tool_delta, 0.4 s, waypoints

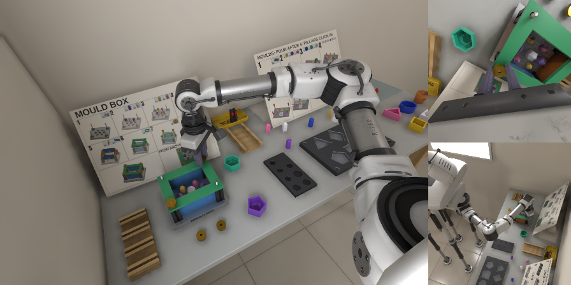R -94 492 471, -1 100 0, -38 0 -93, 26. Base. Camera 597, -7 67 74, 99 11 0

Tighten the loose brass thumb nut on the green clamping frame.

R501501501500501611474 B500500500
